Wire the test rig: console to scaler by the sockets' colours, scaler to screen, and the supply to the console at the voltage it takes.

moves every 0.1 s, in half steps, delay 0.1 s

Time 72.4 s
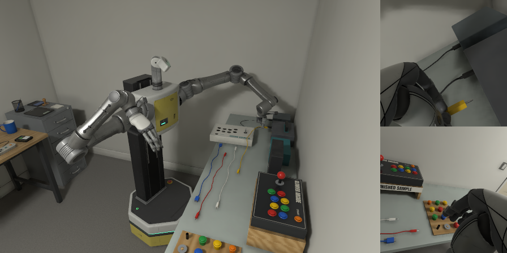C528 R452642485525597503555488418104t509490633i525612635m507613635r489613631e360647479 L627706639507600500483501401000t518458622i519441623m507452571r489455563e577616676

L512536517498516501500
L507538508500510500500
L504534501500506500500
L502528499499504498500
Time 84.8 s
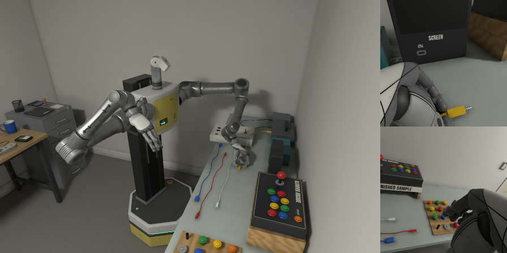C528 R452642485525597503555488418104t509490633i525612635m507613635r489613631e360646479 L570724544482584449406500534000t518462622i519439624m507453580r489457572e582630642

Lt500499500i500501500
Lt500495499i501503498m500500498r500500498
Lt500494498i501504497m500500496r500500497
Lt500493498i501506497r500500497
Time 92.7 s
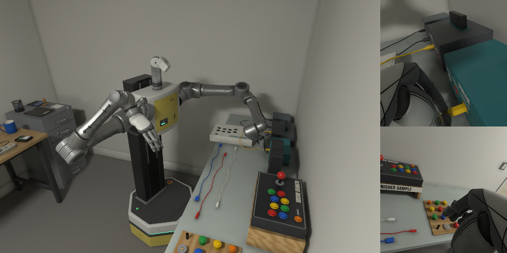C528 R452642485525597503555489417104t509490633i525612635m507613635r489613631e360646479 L616716581537592488468500405000t518461622i519440623m507452571r489454565e582635639

L495498504t499507500i499491500r500501505
L495494504t499503500i499497500m500500502
L495486504t500500501m500500502
L495474504t500499500
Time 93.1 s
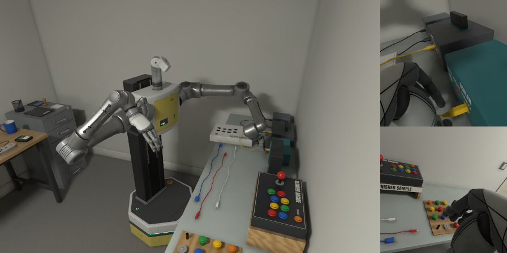C528 R452642485525597503555488417104t509490633i525612635m507613635r489613631e360647479 L615716581537592488468500405010t517468622i518430623m507453579r489456571e582635639

L491462505
L485454505500498500500
L470462506500488500500e497476492
L453478506500476500500e496484476
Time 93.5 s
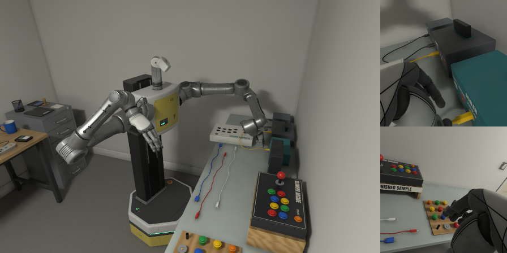C528 R452642485525597503555488418104t509490633i525612635m507613635r489613631e360647479 L613707582538592488470500405009t517467622i518431624m507453580r489456571e582631641

L449494505500468500500e494490466
L450502503500464500500e494496458
L459504504500462500500e492494460
L465502502501462502500e492496458
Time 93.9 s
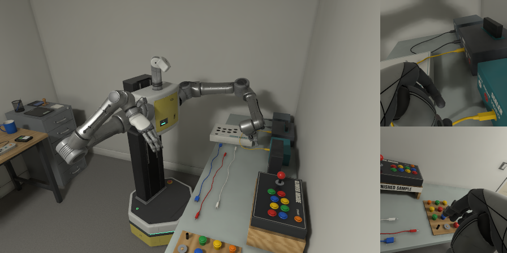C528 R452642485525597503555489417104t509490633i525612635m507613635r489613631e360647479 L602706583540592497493500400009t517467622i518431624m507453580r489456571e580627635

L469502502501464502500e492496467
L473500503500464500500e492496467
L473500503500462500500e492494471
L475498502500462500500e493496473
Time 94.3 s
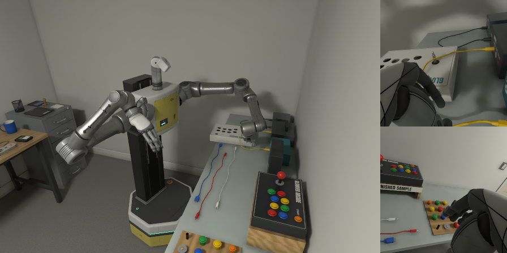C528 R452642485525597503555488418104t509490633i525612635m507613635r489613631e360647478 L596707584539592507517500402009t517467622i518431624m507453580r489456571e579626628

L477498502500464500500e493496475
L476500504500464500500e493492479
L476500504500464500500e493494481
L477498502498464501500e495496487
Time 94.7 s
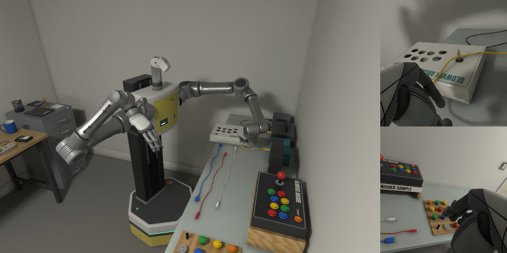C528 R452642485525597503555488418104t509490633i525612635m507613635r489613631e360647479 L590707584536591520547500412009t517467622i518431624m507453580r489456571e577624624

L477498502498464501500e496496489
L476500504501464502500e499504496
L476500504500464500500
L476502504500466500500
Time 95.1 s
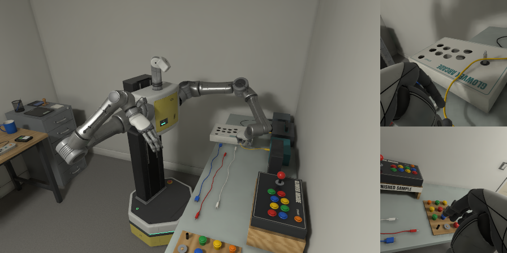C528 R452642485525597503555488417104t509490633i525612635m507613635r489613631e360647479 L585707584529591529570501428009t517467622i518431624m507453580r489456571e577623622

L474506505498466501500
L470508504498466501500
L466512506500468500500
L464516506500472500500
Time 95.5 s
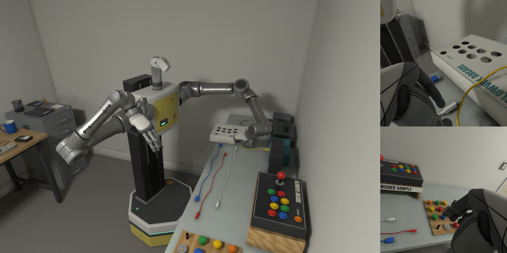C528 R452642485525597503555488418104t509490633i525612635m507613635r489613631e360647479 L578708585521591535586500448009t517467622i518431624m507453580r489456571e578626625

L466516506500474500500
L468516505498476501500
L472514506498482501500
L480510505498488501500
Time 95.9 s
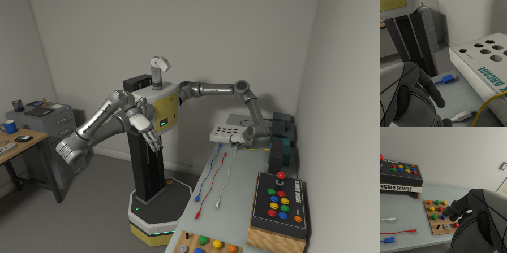C528 R452642485525597503555489417104t509490633i525612635m507613635r489613631e360647479 L572711586515591538593500464009t517467622i518431624m507453580r489456571e579629628

L488506502
L497502503501498502500
hold
hold
